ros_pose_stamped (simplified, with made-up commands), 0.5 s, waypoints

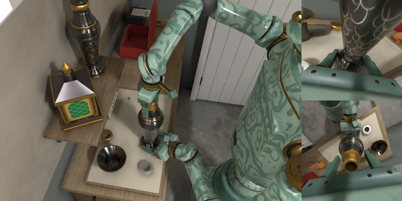R 476 -16 1078, 0 1 -100, 28 96 1, 74. L 471 -15 835, 80 -41 -43, -45 -89 0, 80. Base. Camera 397 535 1816, 9 -61 -78, -98 -17 2
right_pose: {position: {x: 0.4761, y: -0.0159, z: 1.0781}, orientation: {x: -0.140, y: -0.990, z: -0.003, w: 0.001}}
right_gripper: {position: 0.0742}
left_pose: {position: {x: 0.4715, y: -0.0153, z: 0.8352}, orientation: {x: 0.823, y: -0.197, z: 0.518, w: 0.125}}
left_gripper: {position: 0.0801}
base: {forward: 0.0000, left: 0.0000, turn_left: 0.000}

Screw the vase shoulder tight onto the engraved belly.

right_pose: {position: {x: 0.4754, y: -0.0161, z: 1.0773}, orientation: {x: 0.401, y: -0.916, z: -0.003, w: 0.001}}
left_pose: {position: {x: 0.4722, y: -0.0150, z: 0.8336}, orientation: {x: 0.824, y: -0.197, z: 0.516, w: 0.124}}
left_gripper: {position: 0.0696}
base: {forward: 0.0000, left: 0.0002, turn_left: 0.000}
